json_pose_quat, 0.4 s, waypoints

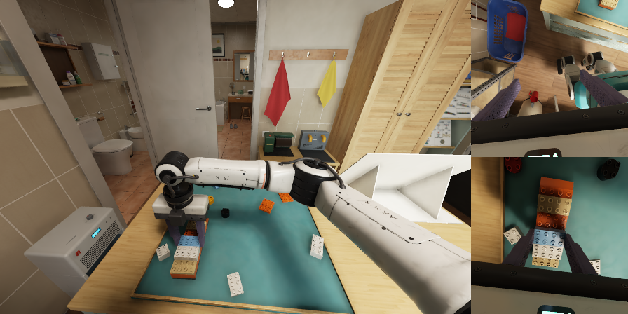R 478 -1 54, 0 0 -100, -38 -93 0, 62. L 232 292 324, 0 0 -100, 0 -100 0, 128. Base. Head -20 29. Camera 156 -31 500, 83 -29 -48, -34 -94 0
{"right": {"position": [0.478, -0.001, 0.054], "rotation": [0.001, 0.981, -0.193, 0.001], "gripper": 0.062}, "left": {"position": [0.232, 0.292, 0.324], "rotation": [0.000, 1.000, 0.000, 0.000], "gripper": 0.128}, "base": [0.000, 0.000, 0.000], "head": [-0.342, 0.499]}

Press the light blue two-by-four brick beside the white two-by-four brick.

{"right": {"gripper": 0.073}, "head": [-0.340, 0.499]}
